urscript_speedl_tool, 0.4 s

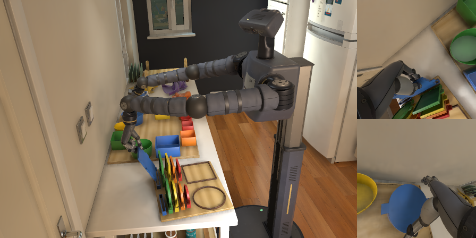R -342 797 1741, 0 100 0, -85 0 53, 96, tips 15 -36 106, 21 130 107, 4 131 108, -12 131 104, -30 124 85. L -218 731 1170, 57 82 -2, 81 -55 20, 0, tips 15 -41 124, 24 -53 126, 7 -53 125, -10 -42 56, -22 -42 51. Base. Camera 894, -2 45 89, 100 5 0

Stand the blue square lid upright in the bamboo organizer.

speedl(in_tool([0.000, 0.000, 0.000, 0.00, 0.00, 0.00]), a=5) # right
rq_move(0) # right
set_thumb([0.000, 0.000, 0.000]) # right
set_index([0.000, 0.000, 0.000]) # right
set_middle([0.000, 0.000, 0.000]) # right
set_ring([0.000, 0.000, 0.000]) # right
set_little([0.000, 0.000, 0.000]) # right
speedl(in_tool([0.005, -0.003, 0.036, 0.00, 0.00, 0.00]), a=5) # left
rq_move(255) # left
set_thumb([0.000, 0.000, 0.000]) # left
set_index([0.000, 0.000, 0.000]) # left
set_middle([0.000, 0.000, 0.000]) # left
set_ring([0.000, 0.000, 0.000]) # left
set_little([0.000, 0.000, 0.000]) # left
set_base([0.000, 0.000, 0.000])
